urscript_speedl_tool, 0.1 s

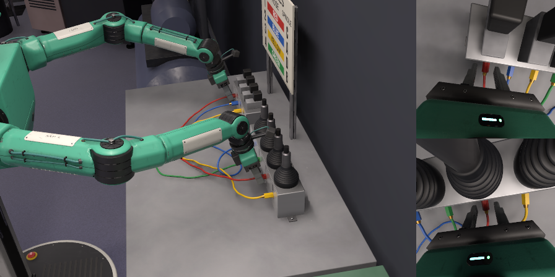R 74 982 1236, 32 94 5, 14 1 -99, 40. L 3 983 1755, 33 94 4, 13 0 -99, 40. Base. Camera 1035, -5 56 83, 100 8 0

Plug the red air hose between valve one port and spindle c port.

speedl(in_tool([-0.008, 0.000, -0.033, 0.00, 0.00, 0.00]), a=5) # right
rq_move(163) # right
speedl(in_tool([-0.003, -0.002, -0.031, 0.00, 0.00, 0.00]), a=5) # left
rq_move(162) # left
set_base([0.000, 0.000, 0.00])
